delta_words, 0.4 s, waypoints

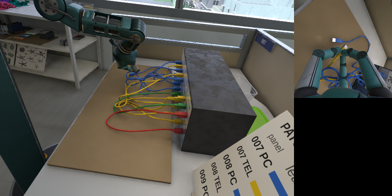R -42 372 780, 22 77 60, 95 -31 5, 6, tips 0 -15 152, 3 2 148, -13 8 152. Base. Camera 442, 4 57 82, 100 -7 0

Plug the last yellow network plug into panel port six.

R left 55 up 28 near 47 tipaway 6 cw 18 tipright 4 close 6t500507498i497498498m510494495 B500500500
